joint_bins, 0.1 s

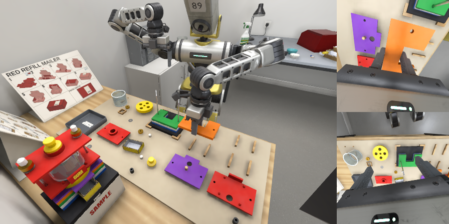R joints 145 49 -104 119 -46 98 -111, 292 -176 1112, 0 0 -100, 0 100 0, 110. L joints 112 13 -114 67 -63 83 -55, 533 74 967, 0 0 -100, -98 21 0, 39. Torso joints 346. Base. Camera 980 126 1398, -73 -27 -62, -33 94 -3

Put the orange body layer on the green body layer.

128 128 128 128 128 128 128 255 135 123 133 121 132 139 128 72 128 128 128 128
